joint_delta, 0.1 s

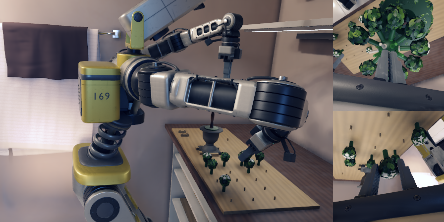R joints 97 64 -112 109 -53 59 93, 376 -178 910, -16 61 -78, -92 -38 -12, 33. L joints 111 24 -83 89 -70 105 -160, 427 75 1122, 0 -1 -100, 75 66 0, 4. Torso joints 388. Base. Camera -163 -886 1255, 33 91 -25, 94 -33 6

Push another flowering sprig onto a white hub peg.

R491522534530529466445498 L500500500500500500500496 B500500500
